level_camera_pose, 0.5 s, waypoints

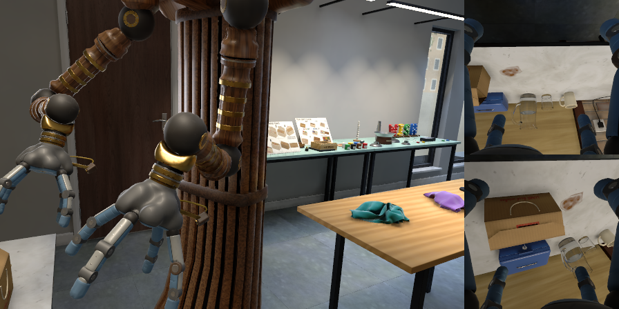R -490 322 755, -13 90 -42, -25 -44 -86, 184, tips 0 -102 179, 102 0 179, 0 102 179, -101 0 179. L -191 337 528, -38 88 -27, 90 28 -33, 195, tips 0 110 179, 110 0 179, 0 -110 179, -110 0 179. Base. Camera 557, 1 20 98, 100 -3 0
R378581439487590458475456414184t500500500i500500500m500500500r500500500 L452584382462588473590528467195t500500500i500500500m500500500r500500500 B500500500

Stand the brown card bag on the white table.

R380580440486590458475456414183 L452584382462589473590528466195
